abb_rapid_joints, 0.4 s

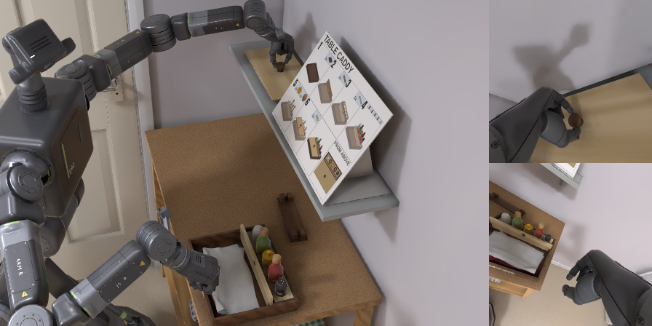R joints 40 59 -34 120 59 -78 34, 438 -254 250, -6 7 -100, 98 21 -5, 3, tips 15 34 124, 16 60 125, 7 44 74, -10 40 66, -21 39 60. L joints 98 60 -84 58 -117 75 -139, 570 592 375, 0 0 -100, -73 -68 0, 17, tips 16 -24 124, 16 -69 124, 6 -43 73, -10 -40 65, -21 -39 59. Torso joints 395. Base. Camera 623 -1235 1468, -7 76 -64, 99 11 2
T_ROB_R: MoveAbsJ [40.3,59.4,-34.4,119.8,59.1,-78.1,34.2], vmax, fine, tool0;
T_ROB_R: g_MoveTo 2.7;
T_ROB_R: Set_thumb [14.7,34.0,124.4];
T_ROB_R: Set_index [15.6,59.5,125.2];
T_ROB_R: Set_middle [6.6,43.7,74.3];
T_ROB_R: Set_ring [-9.6,39.9,66.0];
T_ROB_R: Set_little [-21.1,39.5,60.1];
T_ROB_L: MoveAbsJ [97.9,60.1,-83.6,57.6,-117.4,74.8,-139.4], vmax, fine, tool0;
T_ROB_L: g_MoveTo 17.0;
T_ROB_L: Set_thumb [15.5,-24.4,123.5];
T_ROB_L: Set_index [15.8,-69.3,124.4];
T_ROB_L: Set_middle [6.3,-43.4,73.2];
T_ROB_L: Set_ring [-9.9,-40.2,65.1];
T_ROB_L: Set_little [-21.5,-39.0,59.1];
Set_torso [395.3];
Set_base [0.0,0.0,0.0];

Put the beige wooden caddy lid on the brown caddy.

T_ROB_R: g_MoveTo 3.1;
T_ROB_R: Set_thumb [14.7,34.1,124.4];
T_ROB_R: Set_index [15.3,60.3,125.9];
T_ROB_R: Set_ring [-9.6,40.0,66.1];
T_ROB_R: Set_little [-20.9,39.4,59.5];
T_ROB_L: MoveAbsJ [96.2,60.6,-83.8,58.3,-117.5,73.2,-138.3], vmax, fine, tool0;
T_ROB_L: g_MoveTo 25.2;
T_ROB_L: Set_thumb [14.4,-18.8,124.2];
T_ROB_L: Set_index [14.7,-75.0,125.1];
T_ROB_L: Set_middle [6.3,-43.5,74.1];
T_ROB_L: Set_ring [-9.9,-40.3,65.9];
T_ROB_L: Set_little [-21.1,-39.1,59.9];
Set_base [0.1,0.0,0.0];
